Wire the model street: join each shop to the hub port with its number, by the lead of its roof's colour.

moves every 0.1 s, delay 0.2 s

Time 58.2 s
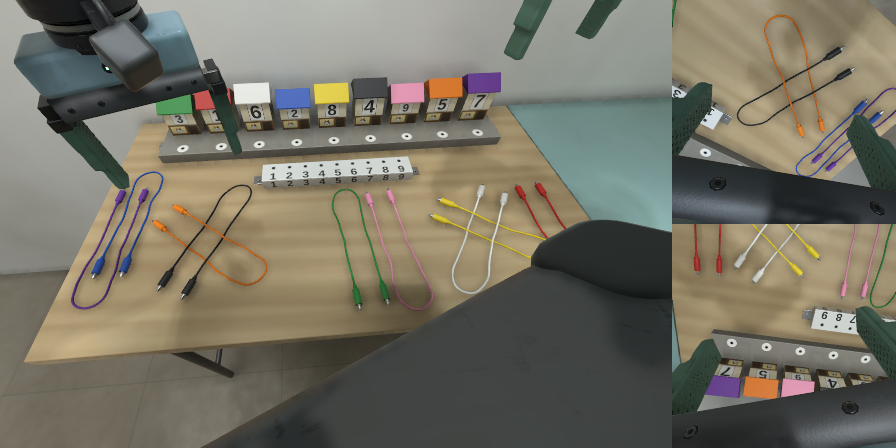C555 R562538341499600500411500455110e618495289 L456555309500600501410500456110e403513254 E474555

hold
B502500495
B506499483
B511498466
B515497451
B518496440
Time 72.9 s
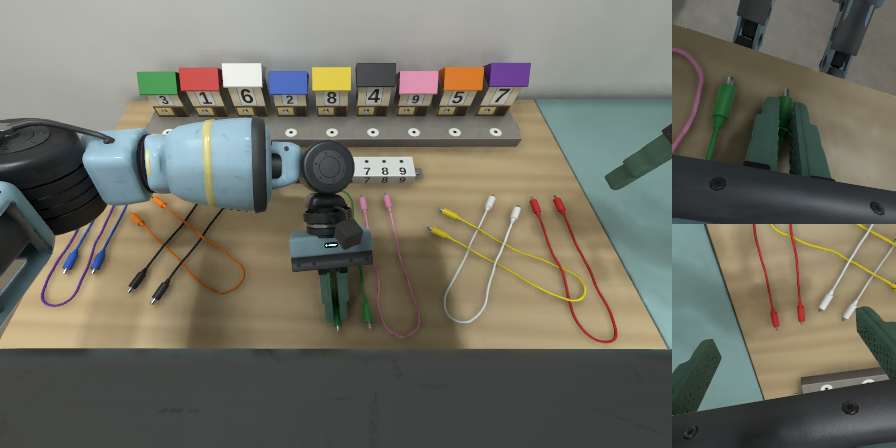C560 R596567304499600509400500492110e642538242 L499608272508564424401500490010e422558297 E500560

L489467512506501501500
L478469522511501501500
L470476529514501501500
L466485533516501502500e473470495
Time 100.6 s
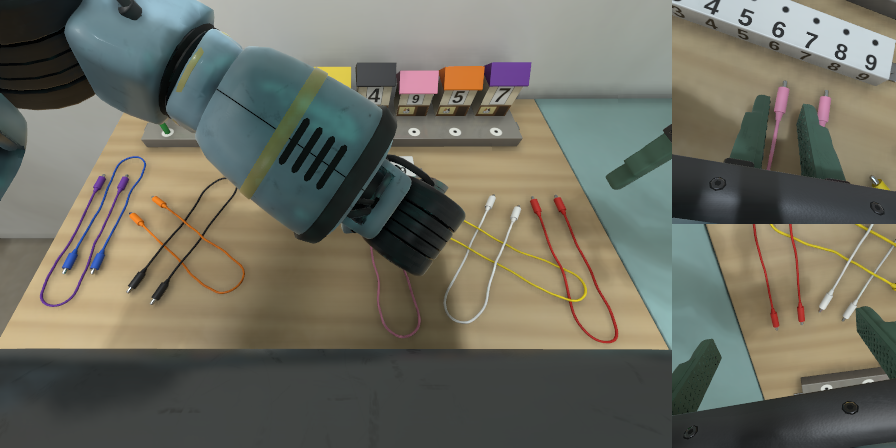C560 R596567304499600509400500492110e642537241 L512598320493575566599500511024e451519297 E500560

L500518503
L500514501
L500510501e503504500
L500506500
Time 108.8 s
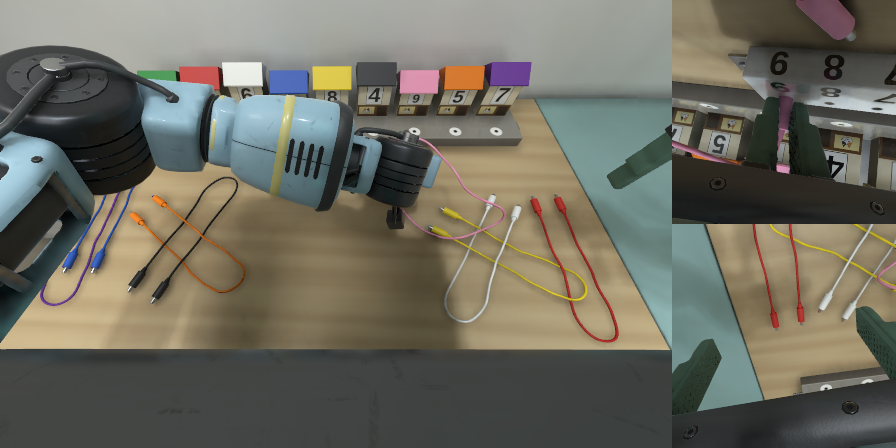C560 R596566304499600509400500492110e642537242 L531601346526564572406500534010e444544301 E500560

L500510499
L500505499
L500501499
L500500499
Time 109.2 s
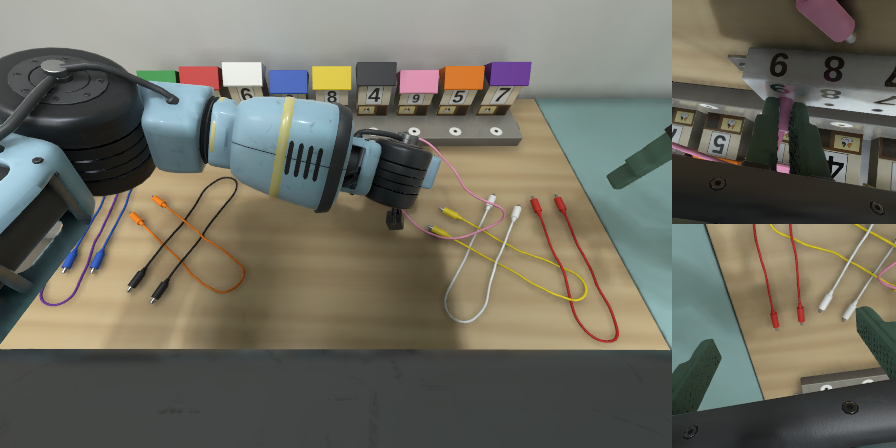C560 R596566304499600509400500492110e642537242 L531601345526565571406500534010e443544300 E500560

hold
hold
L500500499499500500510
hold
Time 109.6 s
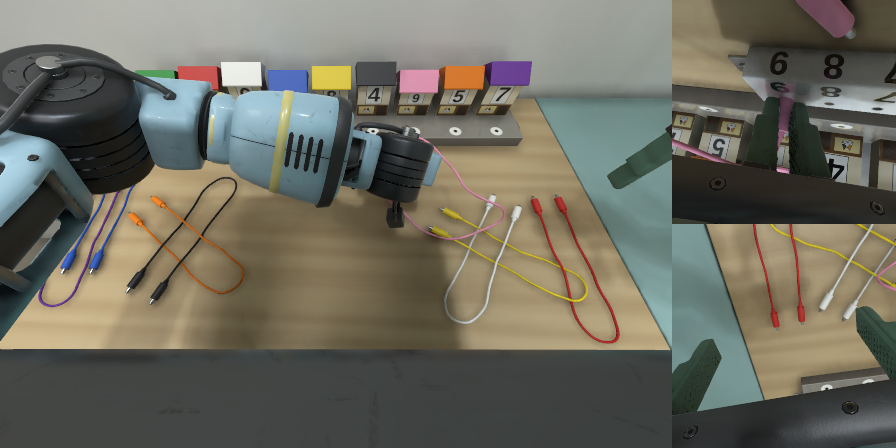C560 R596566304499600509400500492110e642537241 L531601345525567570406500534010e443543300 E500560

hold
hold
hold
hold
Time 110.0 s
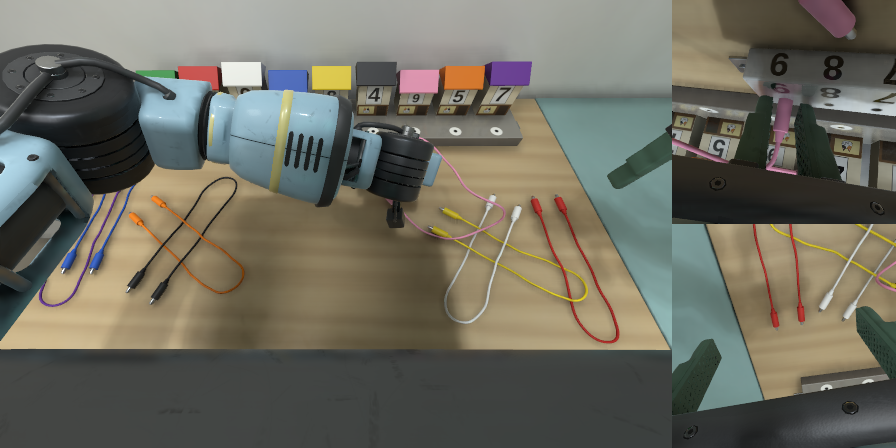C560 R596566304499600509400500492110e642537242 L531601345526567569406501534020e443543300 E500560

L496492490e496490501
L493482480
L491472476
L490465477
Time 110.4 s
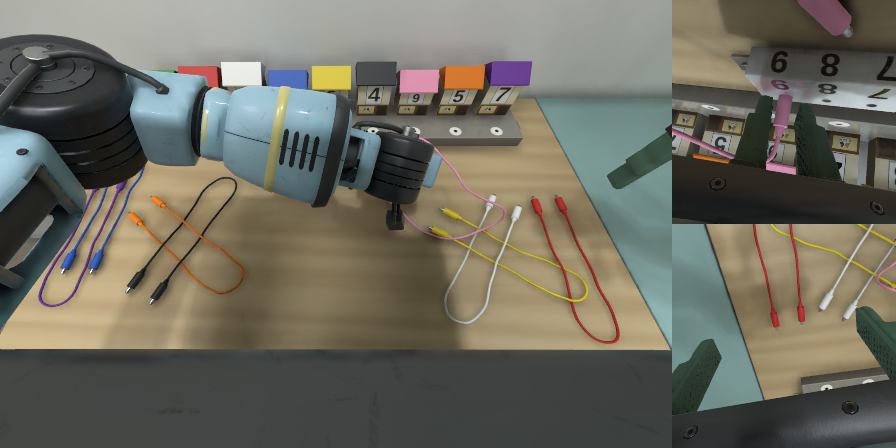C560 R596566304499600509400500492110e642537241 L530597340526567569406501534020e441540300 E500560

L489460480e489473499
L484461483498499501500
L474468486496498502500
L463478488494498502500
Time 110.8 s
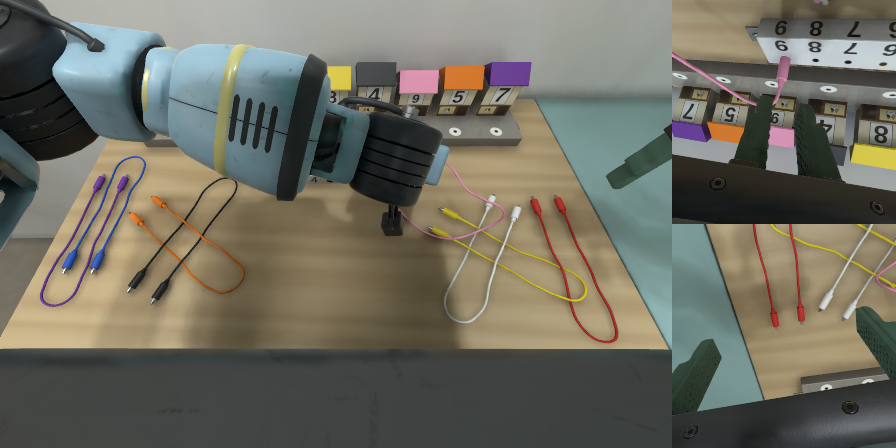C560 R596567304499600509400500492110e642537242 L524582332525568569406501534020e435530300 E500560

L456485490493497502500e462485494
Re500500501 L453489491492497503500e459486491
L453490491492497503500e459489489
Re500503501 L454491491492497502500e459494488
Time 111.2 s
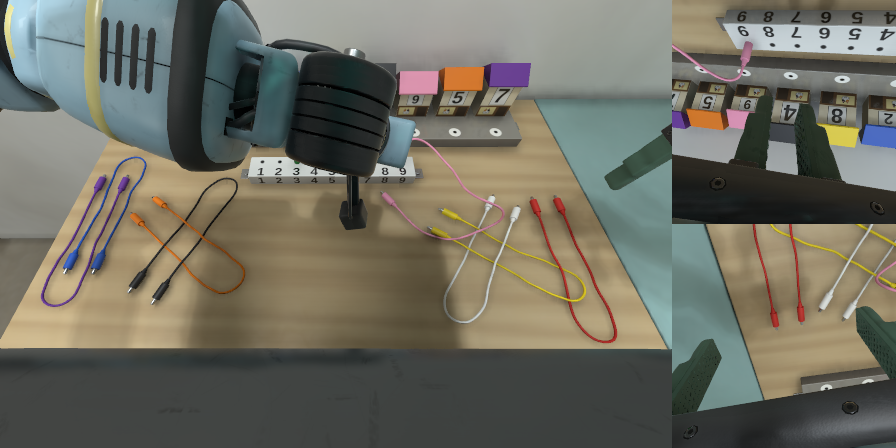C560 R596567304499600509400500492110e642537241 L506573326520575563405500530020e419523298 E500560

L461492493493498502500e465494487
L470495494495498502500e475494489
L484496497497499501500e486496493
Le495500498
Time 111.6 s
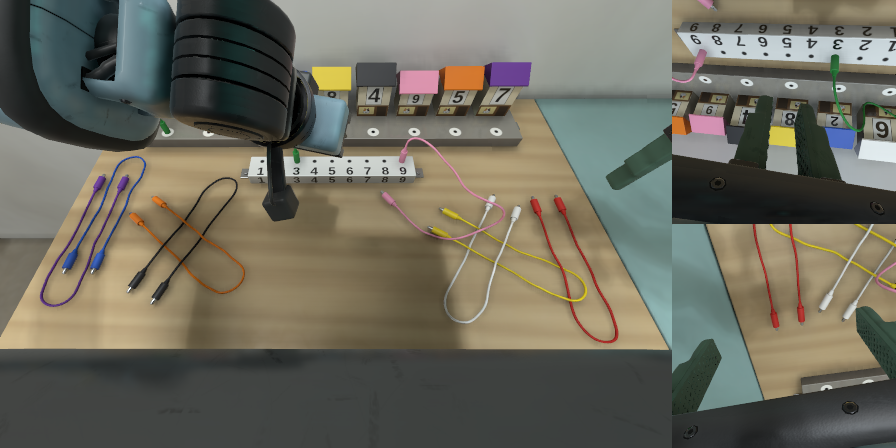C560 R596567304499600509400500492110e642538242 L489570323516581556404500527020e404520292 E500560

hold
hold
hold
hold
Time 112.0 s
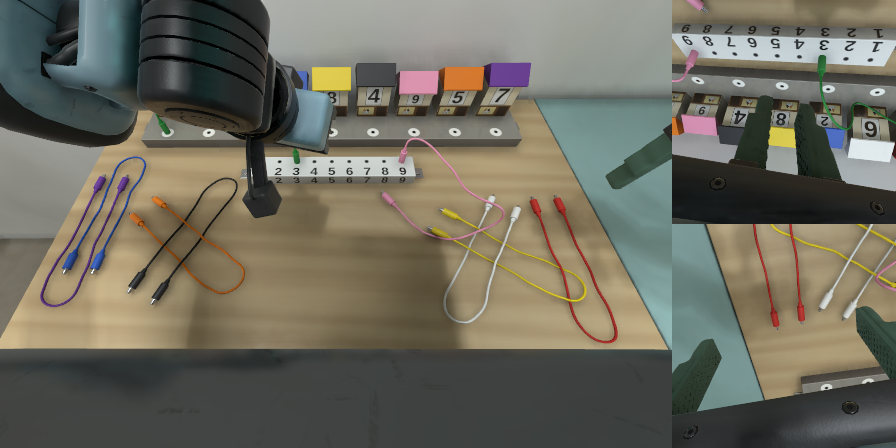C560 R596567304499600509400500492110e642538242 L488570323516582555404500527020e403521292 E500560

L500497493
L500494487
L500493485
L500494488
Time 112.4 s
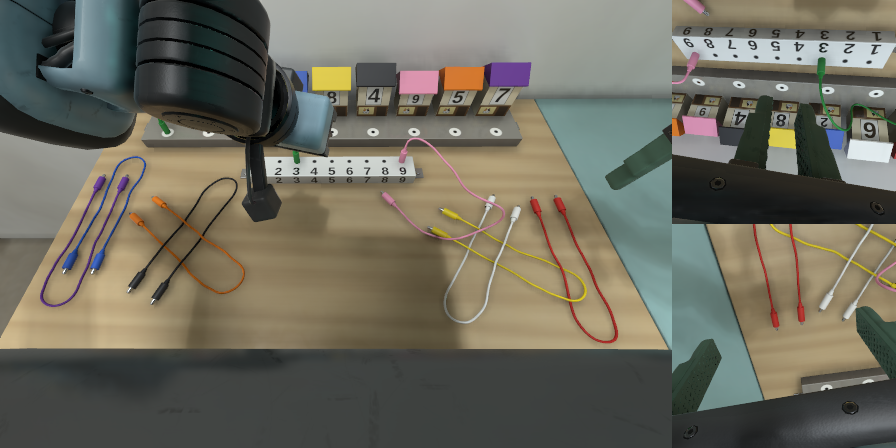C560 R596567304499600509400500492110e642538242 L488568320516582555404500527020e403520292 E500560

L500497493
hold
hold
L500500500
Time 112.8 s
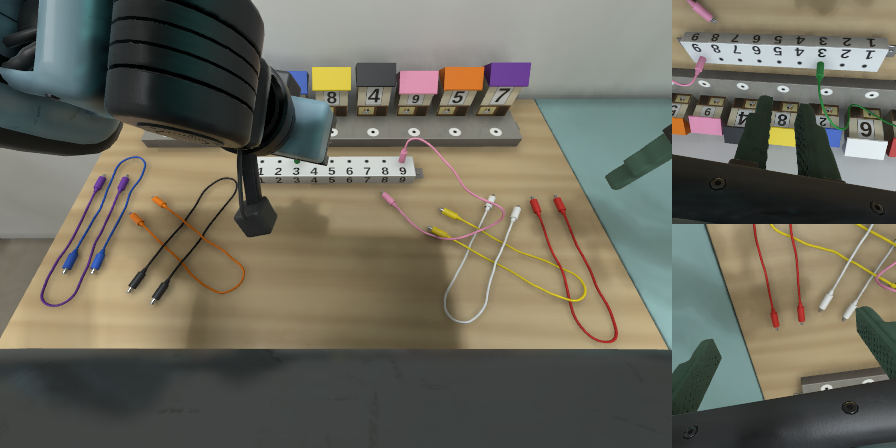C560 R596567304499600509400500492110e642538242 L488567317516582555404500527020e403519291 E500560

B499500499
B495499490
B486498474
B476498457
L501498497501500501500 B469497444
B466497438
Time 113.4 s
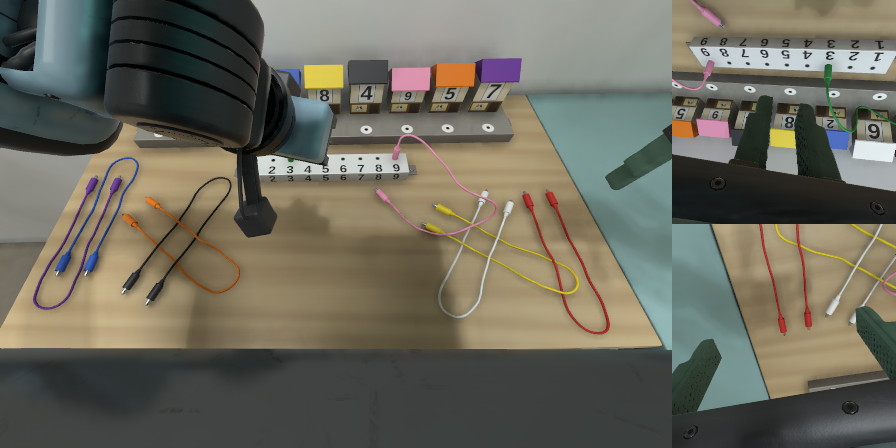C560 R596567304499600508400500492110e643538236 L488567316516582555404501527020e405518291 E500560

B466497438
B469497443
B476498455
B485499471
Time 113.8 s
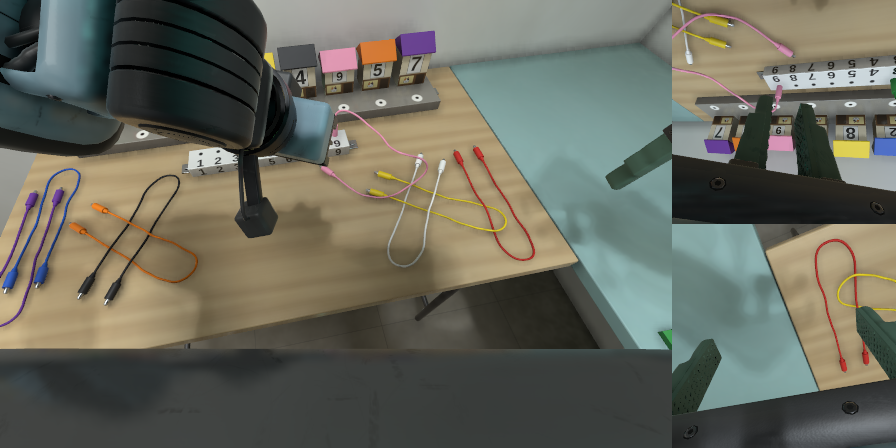C560 R596567304499600509400500492110e643538237 L488567317515582556404499527020e405518292 E500560

hold
hold
hold
hold
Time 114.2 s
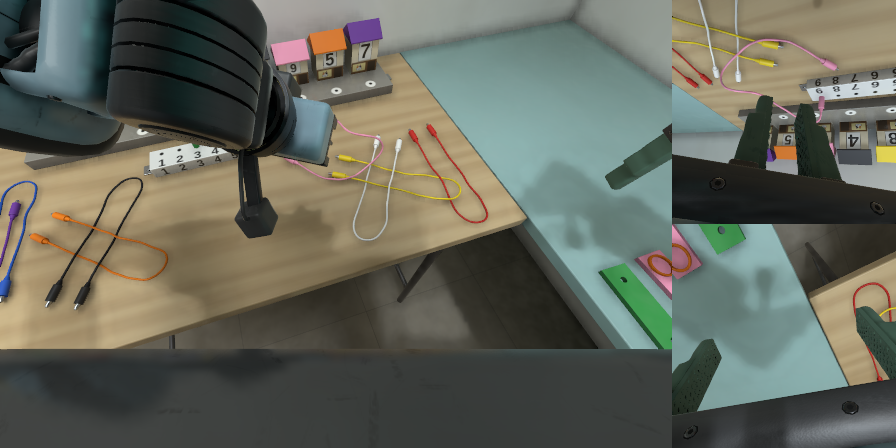C560 R596567304499600509400499492110e642538242 L488567317515582556404499527020e403518292 E500560

hold
hold
hold
L501502501496505501500
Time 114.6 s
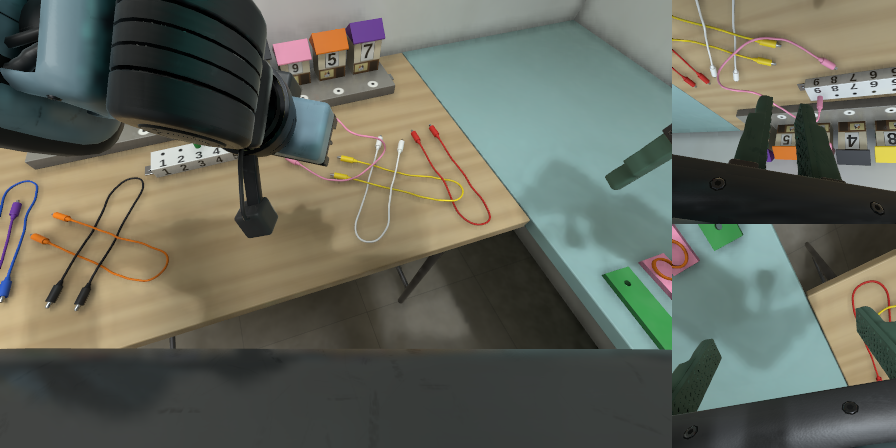C560 R596567304499600509400500492110e642538242 L488567317515582556404500527020e403518292 E500560

L503504502493510502500
L504506503491513503500
L504507504490514504500
L503507504490514504500
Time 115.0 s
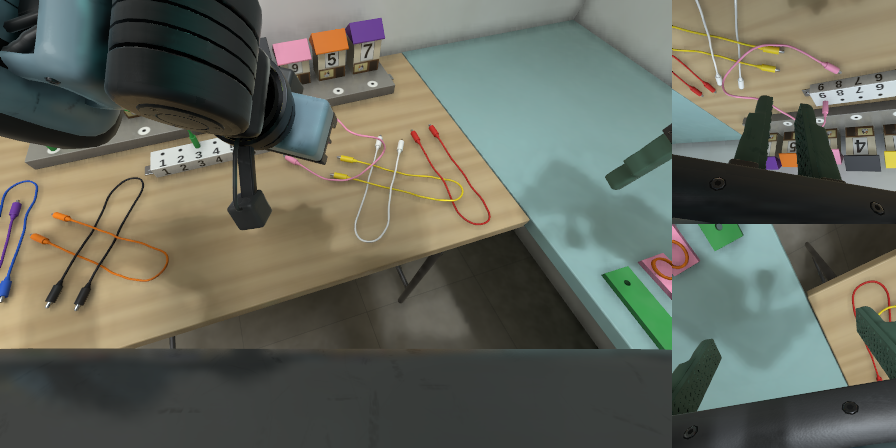C560 R596567304499600509400500492110e642538242 L489568317518586548407500536020e402520291 E500560

L503506503490514505500
L502506503490515506500
L502506503491515507500
L502506503491514507500
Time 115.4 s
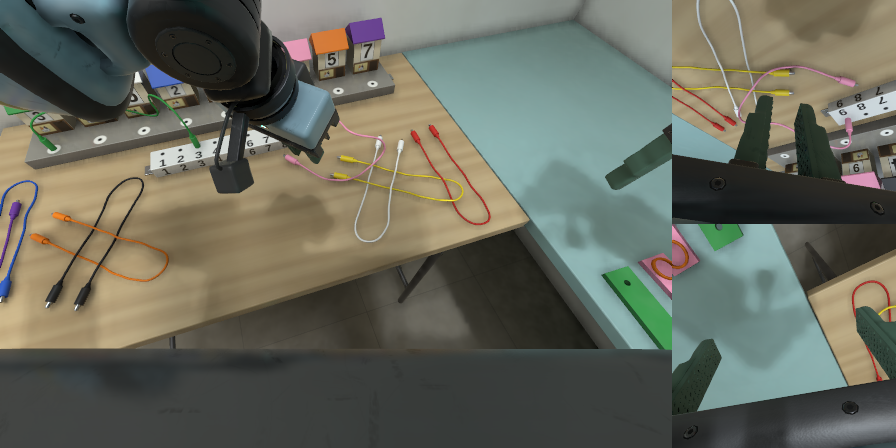C560 R596567304499600509400500492110e642538242 L490571319520593530417500555020e403522293 E500560

L502506504492514507500e513500505
L501506504492515508500e515498505
L501505504493515508500
L501505504493514509500
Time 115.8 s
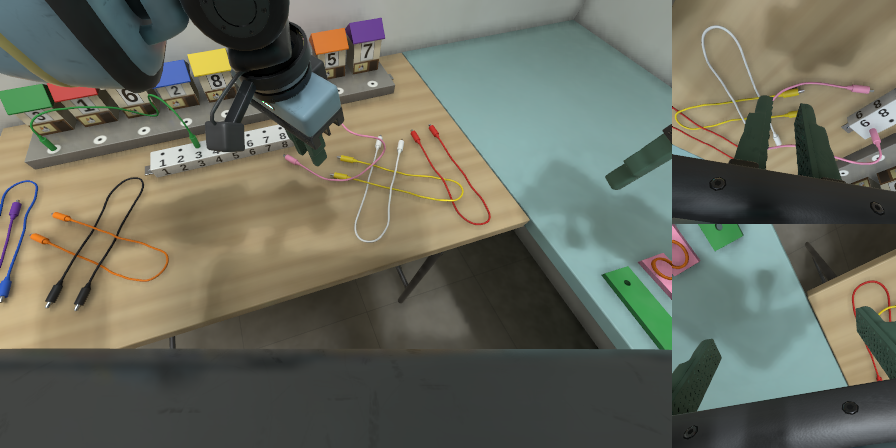C560 R596567304499600509400500492110e642538242 L491574321513598512433500574020e409522295 E500560

L500505504494514509500
L500505505495514510500
L500505505495514510500
L500505506495514510500
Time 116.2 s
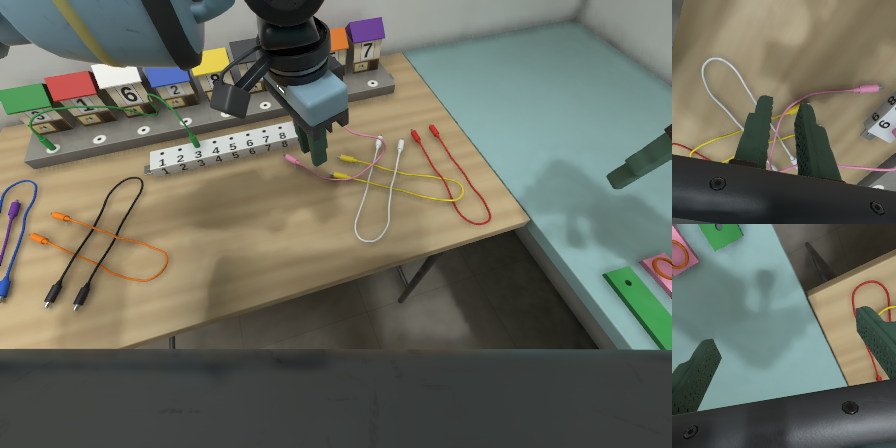C560 R596567304499600509400500492110e642538242 L491575322503600501448500586020e418523297 E500560

L500505506496515510500
L500505506496515510500
L500505506497514511500
L500504506498514511500e525496501
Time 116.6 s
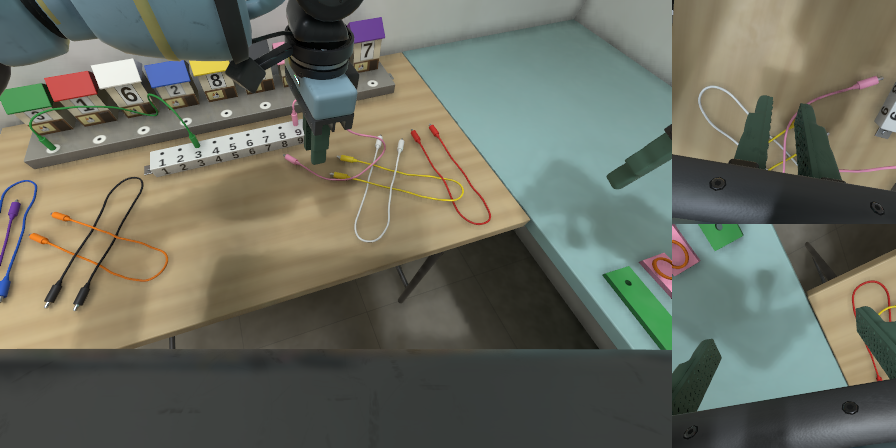C560 R596567304499600509400500492110e642538242 L491578325487599495469500595020e428523299 E500560

L500504507499514511500
L500504508499514511500
L500504507499515511500e523494498
L500503508500515511500e523488496
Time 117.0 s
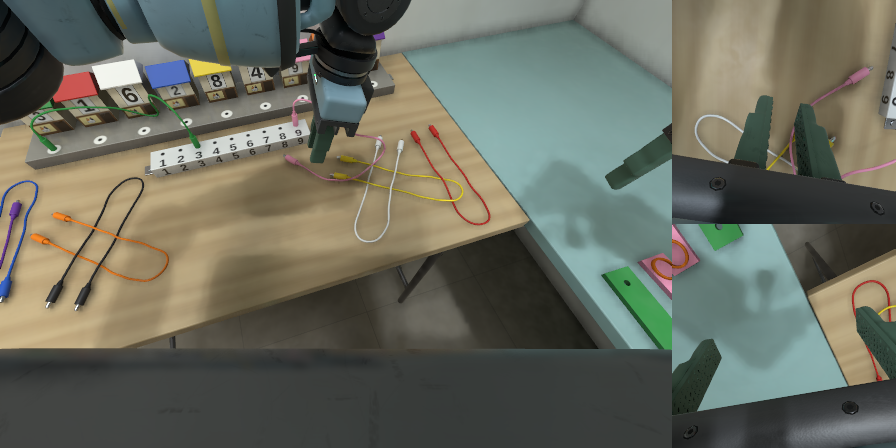C560 R596567304499600509400500492110e642538242 L491580328467594497492500600020e439523299 E500560

L500503508501514511500e522491496
L501504509502514511500e520498497
L501503509502515511500
L500503509502515511500
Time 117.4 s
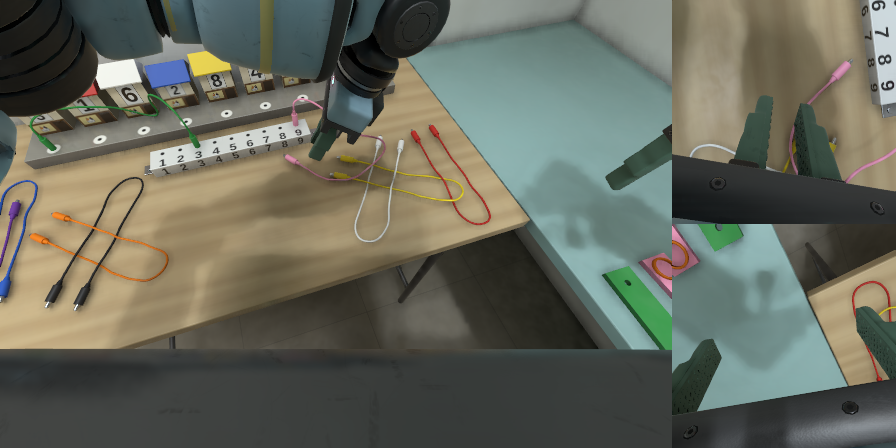C560 R596567304499600509400500492110e642538242 L491582332452588507514500599020e448520298 E500560

L501503509503514511500
L502504509504514510500
L501505509504515510500
L499509510505515510500
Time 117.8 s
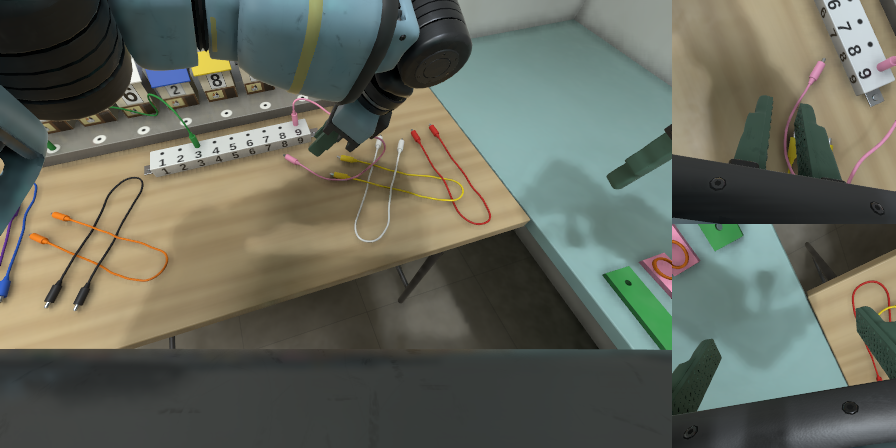C560 R596567304499600509400500492110e642538242 L492583335442579520533500594020e455520297 E500560

L498514510505514509500
L496519508505512508500
L495520506504510506500
L497513503502506503500
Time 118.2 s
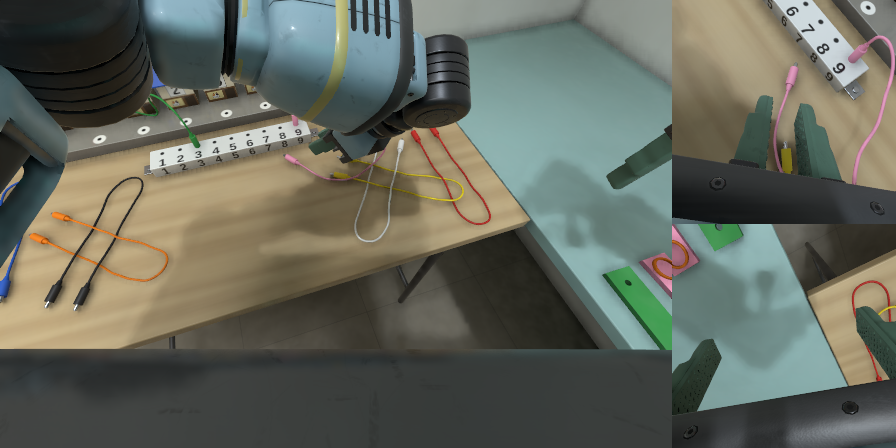C560 R596567304499600509400500492110e642538242 L491588339438568538552500585020e457522296 E500560

L499504501501502501500
hold
hold
L493503506500499500504e497498500
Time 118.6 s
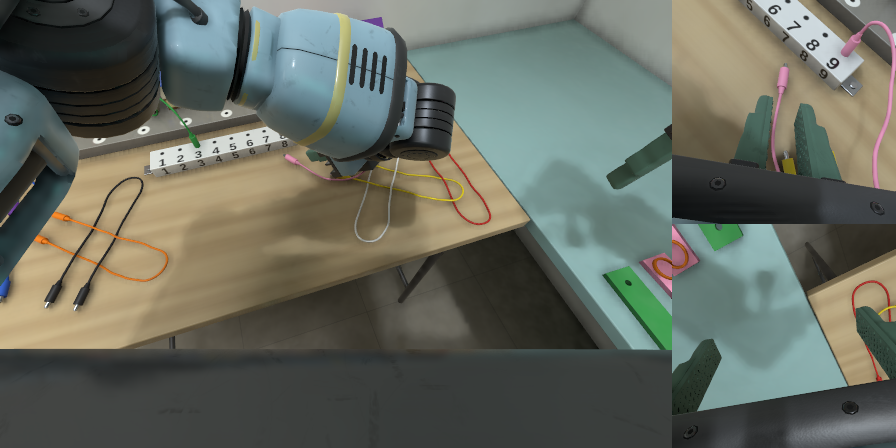C560 R596567304499600509400500492110e642538242 L490592341438564545559500581020e457524297 E500560

L484506512
L478508516
L476511517
L479516515
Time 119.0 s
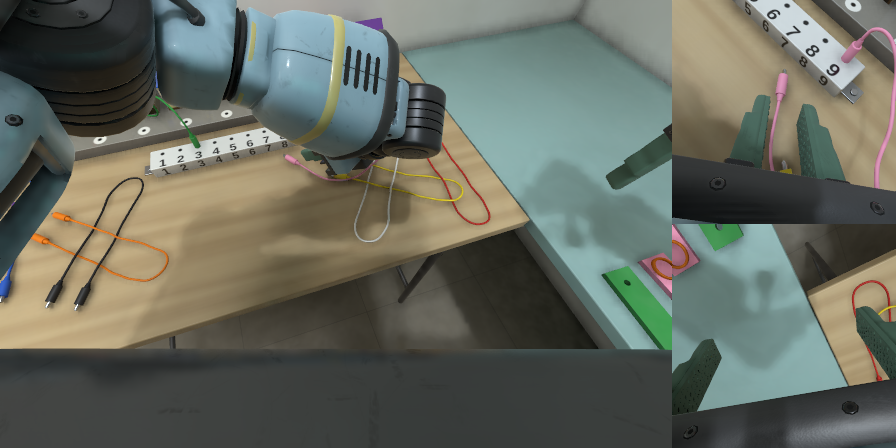C560 R596567304499600509400500492110e642538242 L484595345437564544558500582024e454524298 E500560

L484521511
L491522506
L496520502
L499516501
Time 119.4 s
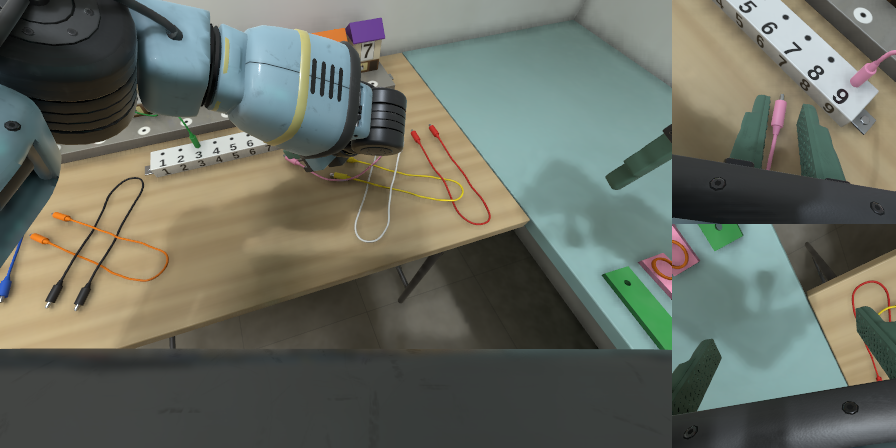C560 R596567304499600509400500492110e642538242 L477602350437564544558500582024e450530299 E500560

L499512501
hold
L500502500
hold
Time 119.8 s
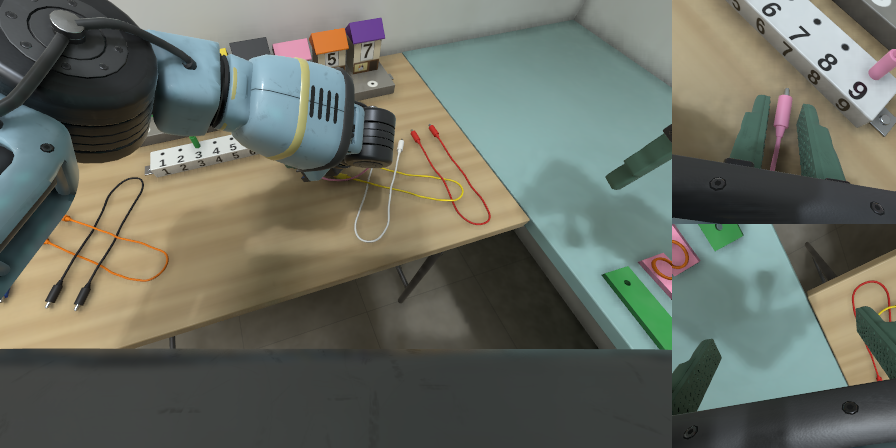C560 R596567304499600509400500492110e642538242 L477608350437564544558500582024e451533299 E500560

hold
L500501500
L500502500
L500503500
Le502497499
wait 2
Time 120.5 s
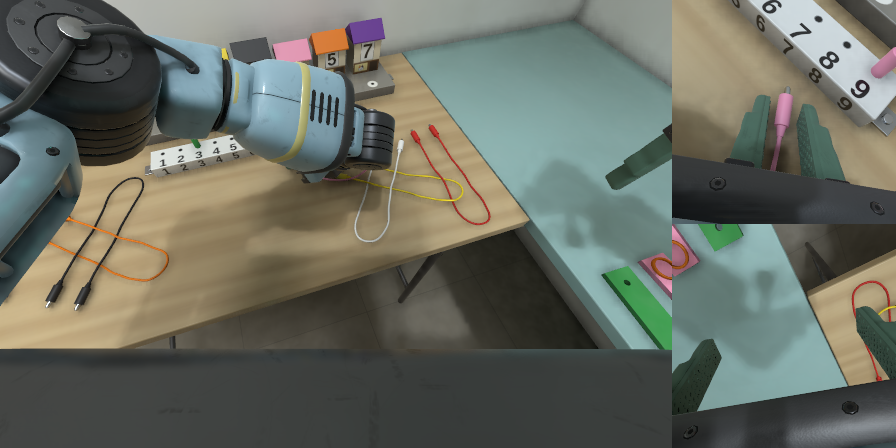C560 R596567304499600509400500492110e642538242 L477608350437564545558500582024e451533299 E500560

L500503500500500500476
hold
hold
hold
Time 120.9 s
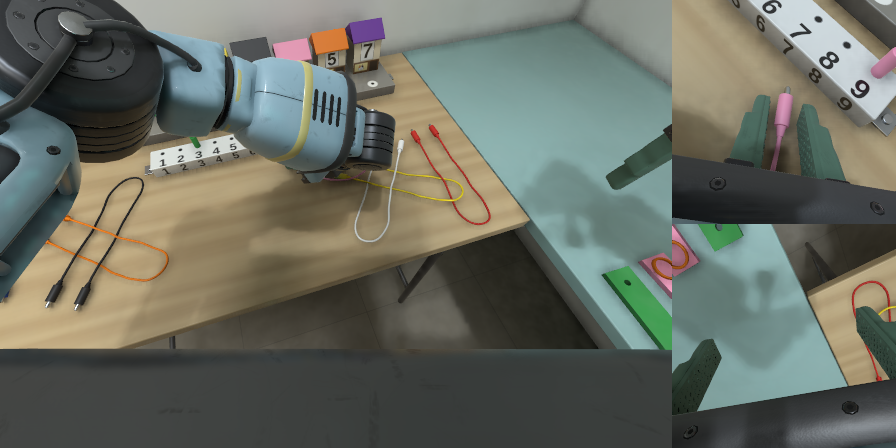C560 R596567304499600509400500492110e642538242 L477608350437564545558500582011e452533299 E500560

hold
hold
hold
hold
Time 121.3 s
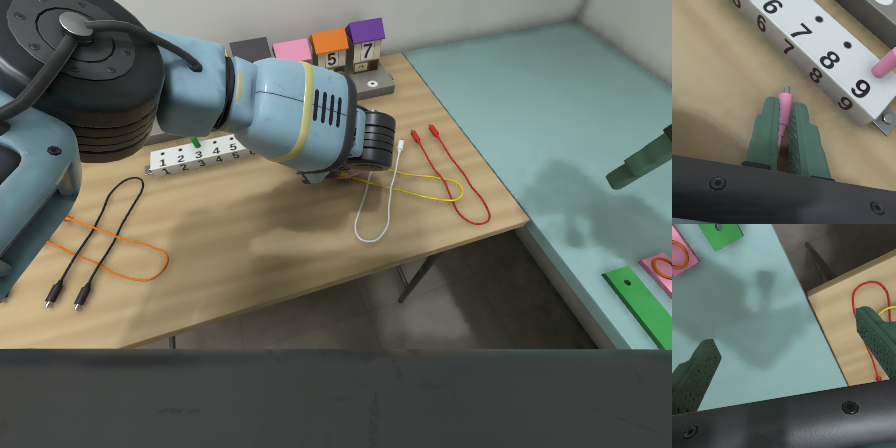C560 R596567304499600509400500492110e642538242 L477608350437564545558500582010e452533299 E500560

hold
L500487501499500499500
L500471501499499498500
L499464503498494496500
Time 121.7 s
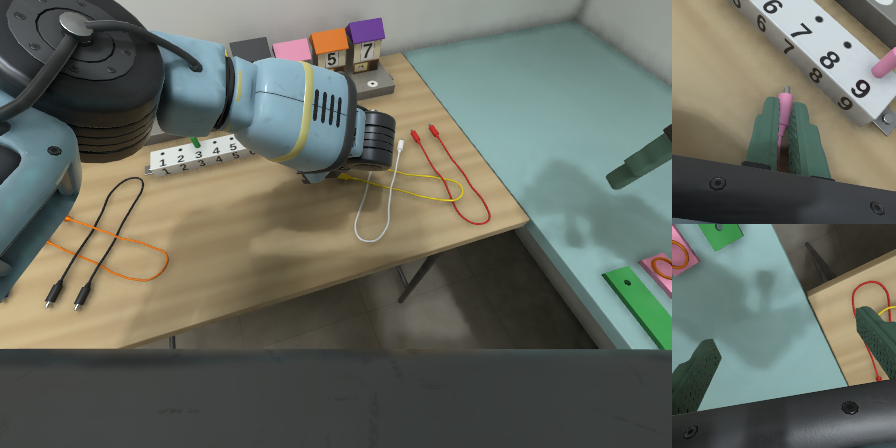C560 R596567304499600509400500492110e642538242 L477606350437564544558500582010e451531299 E500560

L499468504496489494500
L500480505495486492500
L500490506495485491500
L501495506496484491500
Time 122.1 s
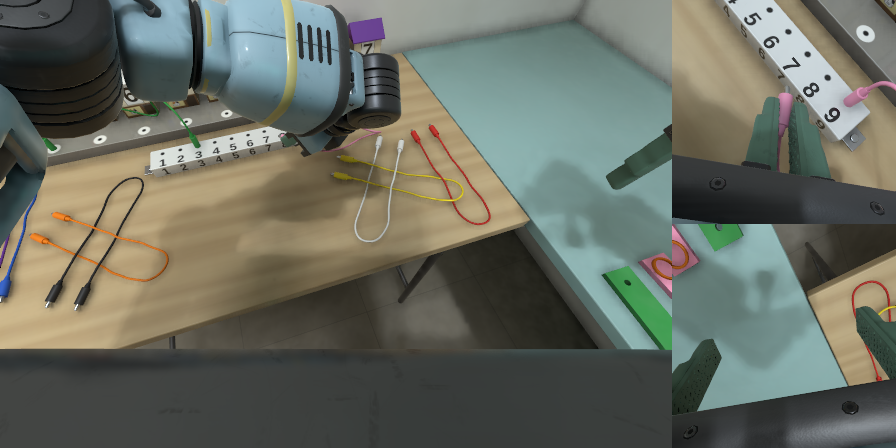C560 R596567304499600509400500492110e642538242 L477593352438572532546500589010e448526299 E500560

L501496506497485491500
L502496506497485490500
L502495507497485490500
L502496507498485490500
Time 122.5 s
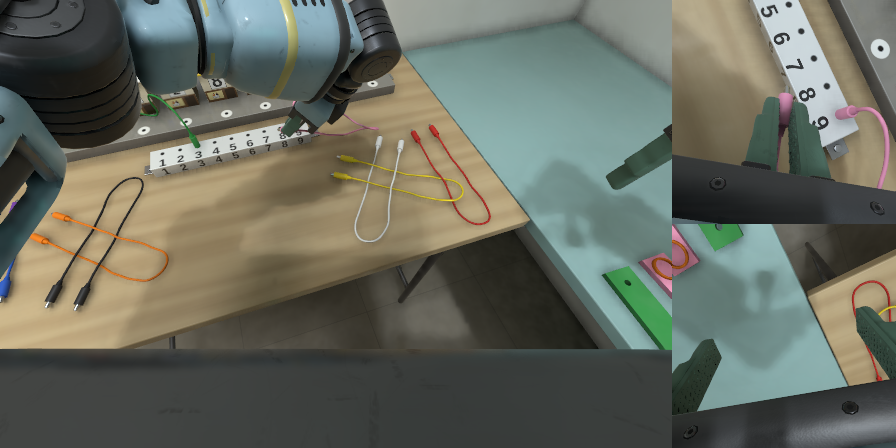C560 R596567304499600509400500492110e642538242 L477591354444582514523500597010e450529299 E500560

L502496506499485490500
L502495507500485490500
L502495507500485490500
L503495507501485490500
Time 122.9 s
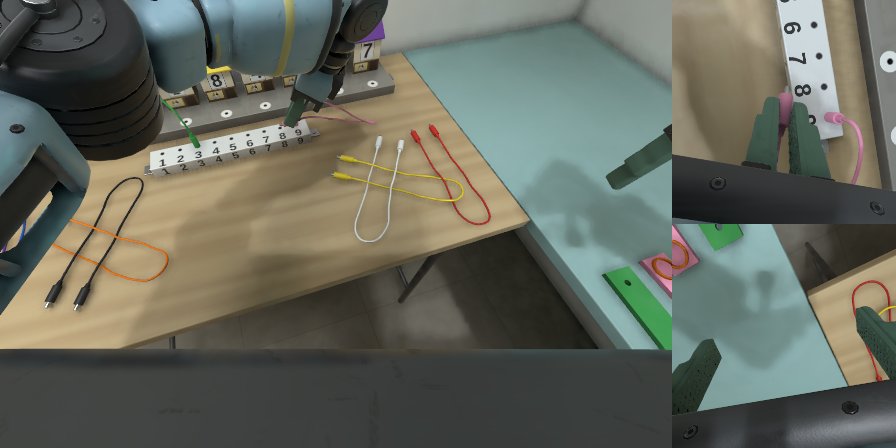C560 R596567304499600509400500492110e642538242 L478589358458591499498501600010e453532299 E500560

L503495508502485490500
L503495509502485490500
L503495509502485490500
L503495509503485490500
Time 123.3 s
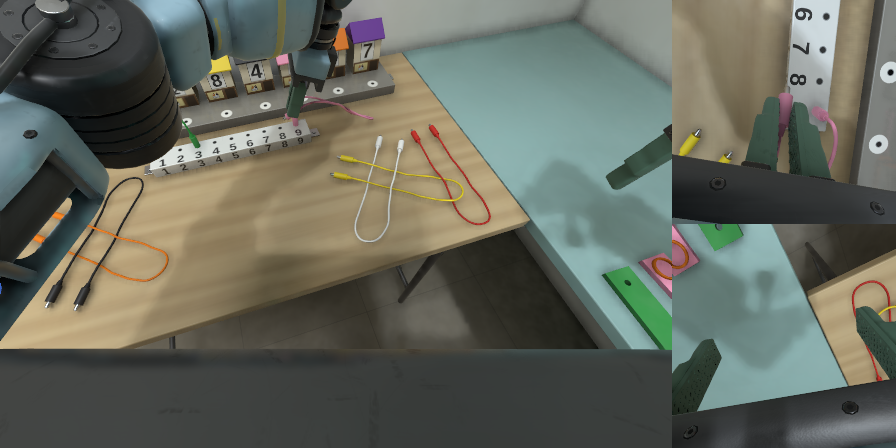C560 R596567304499600509400500492110e642538242 L479587361471595493478500597010e456533298 E500560

L502496509504485491500
L502497510504485491500
L503497510505484491500
L503498510505485491500
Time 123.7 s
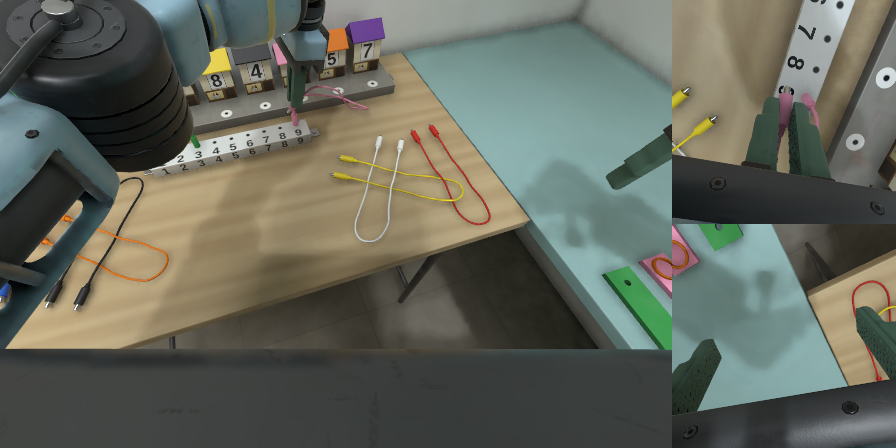C560 R596567304499600509400500492110e642538242 L480585365487599493456501590010e457533298 E500560

L502498511506485491500e478494505
L503500511506485491500e477494503
L502499511506485492500
L501499511507485492500
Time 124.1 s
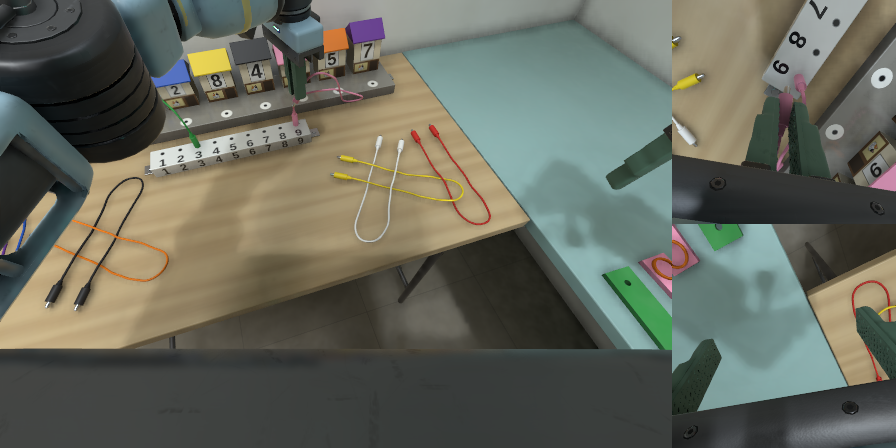C560 R596567304499600509400500492110e642538242 L481584369501600500436501577010e449531300 E500560

L501498511508485493500
L501498511508485493500
L502498512508484494500
L501499512509484494500
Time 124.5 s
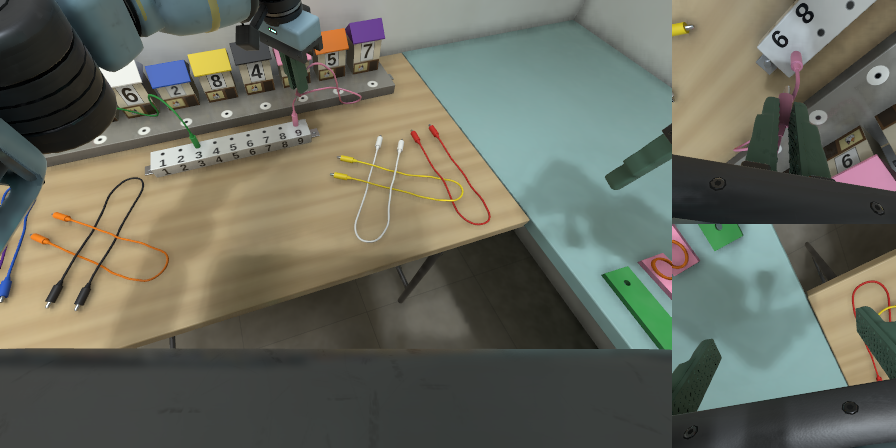C560 R596567304499600509400500492110e642538242 L482584374511599513421501561010e438530300 E500560

L500499512509485495500
L499498512509485495500
L500498512509485496500
L500498512510485497500e493494499
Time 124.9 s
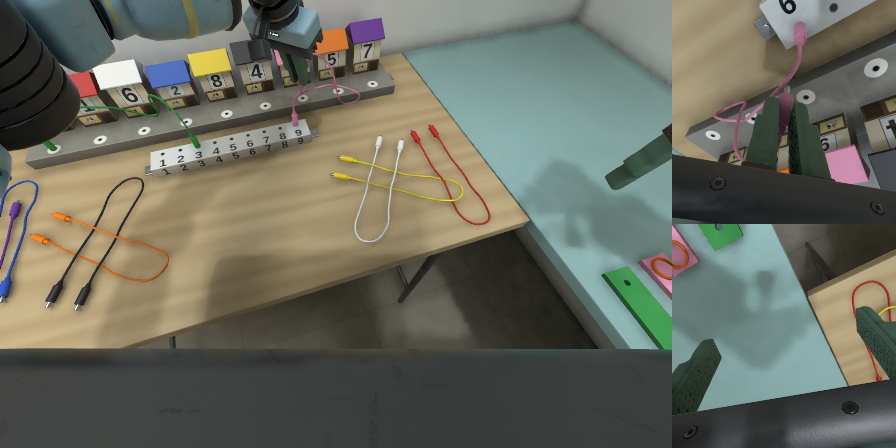C560 R596567304499600509400500492110e642538242 L482583380514595528409501540010e432529300 E500560

L500498512510485497500e496492499
L499497512510485497500
L498498512510485498500
L498498512510485499500
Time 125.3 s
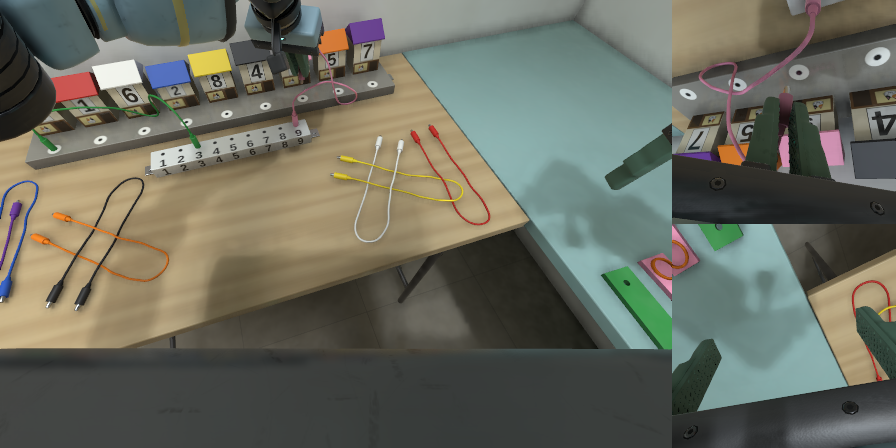C560 R596567304499600509400500492110e642538242 L482582385510589545402501519010e430527300 E500560

L498498511511484500500
L498505511511484501500
L498514512510486501500
L498525509506491500500
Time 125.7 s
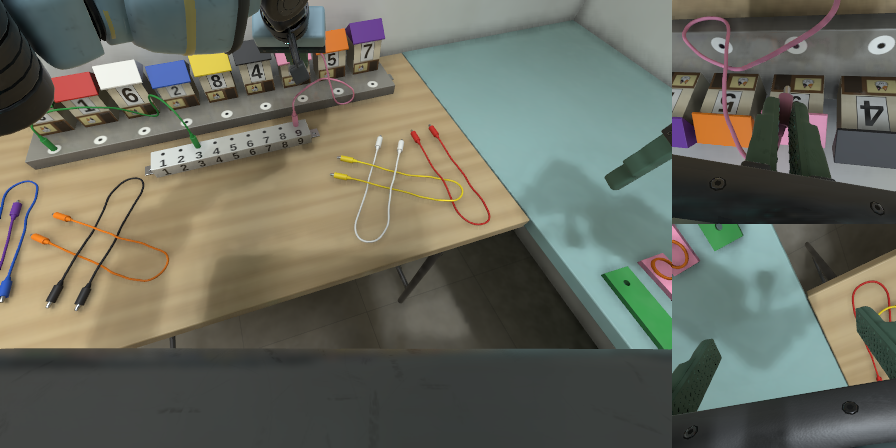C560 R596567304499600509400500492110e642538242 L481583391496580560400500493010e433527300 E500560

L499529505503496500500e509516502
L499520502e506508501
Le501502500
hold
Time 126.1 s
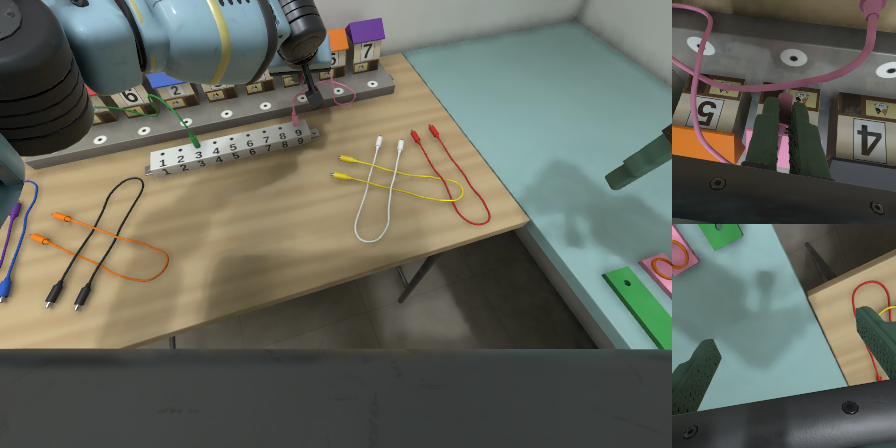C560 R596567304499600509400500492110e642538241 L481593392492577563401501487010e437532300 E500560

hold
L500504499
L500508499
L499511499
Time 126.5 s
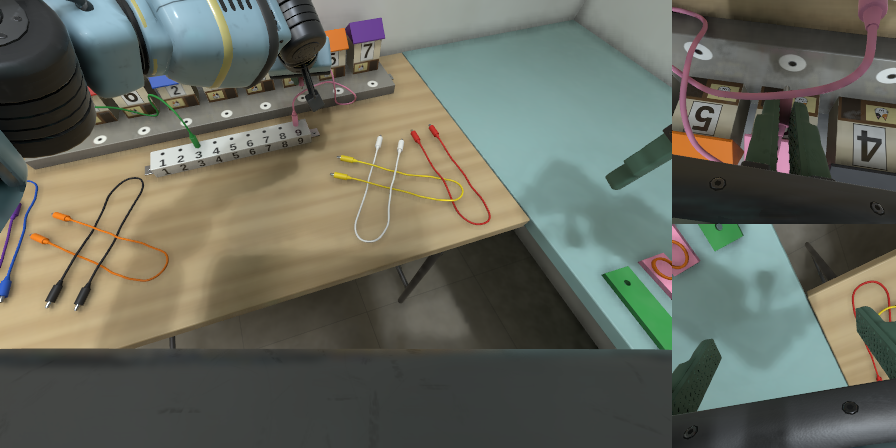C560 R596567304499600509400500492110e642538242 L480593392492577563401501487010e437532300 E500560

L500511500
L500510500
L500509500
L500508500
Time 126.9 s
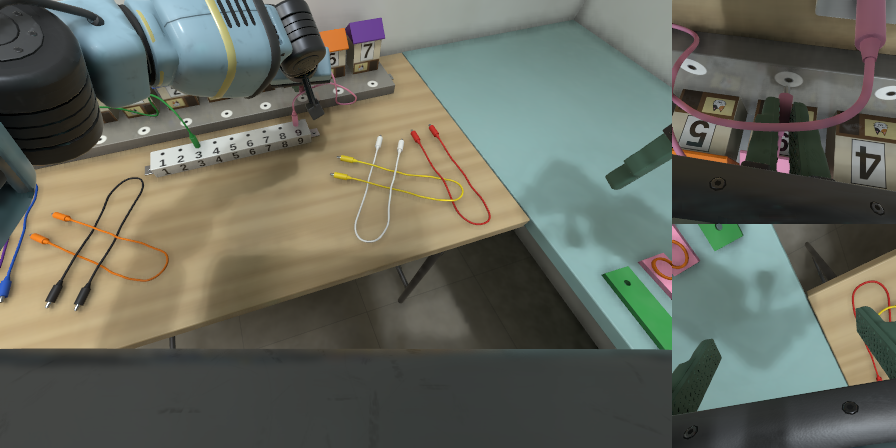C560 R596567304499600509400500492110e642538242 L480598392492577563401501487010e437535301 E500560

L500507500
hold
L500506500
hold
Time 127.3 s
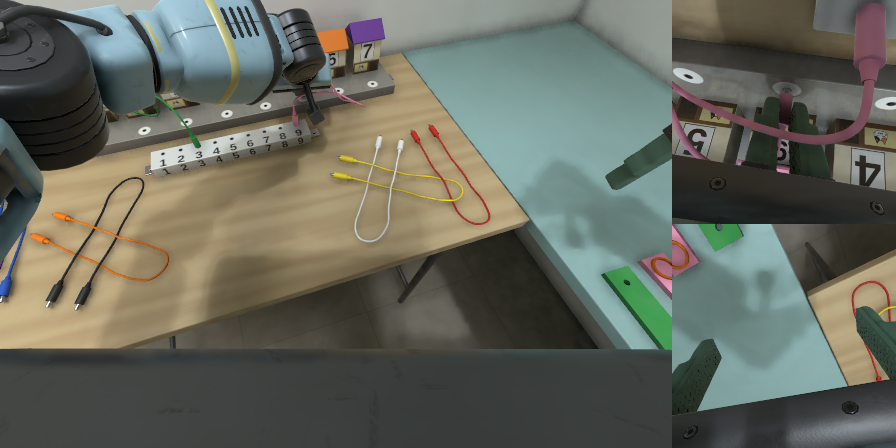C560 R596567304499600509400500492110e642538242 L480599392492576564401501487010e437536301 E500560

hold
L500510500
L500515500
L500519500
L500523500
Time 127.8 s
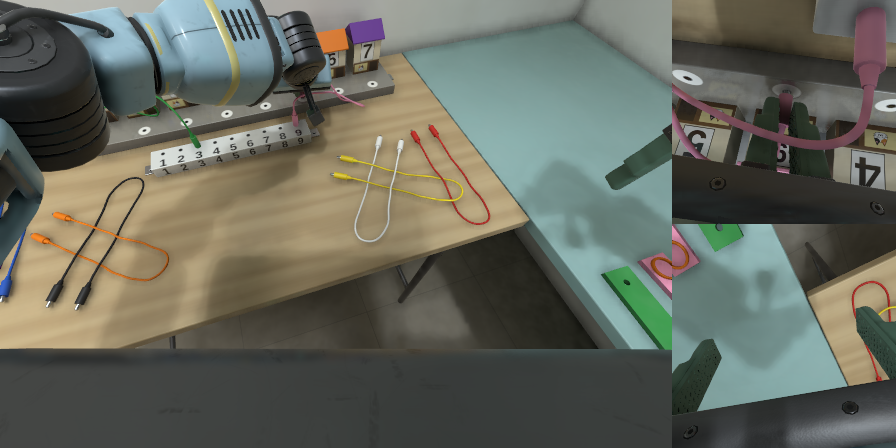C560 R596567304499600509400500492110e642538242 L480600393492576565401501487010e437537301 E500560

L501519499
hold
L500514498
L500510499
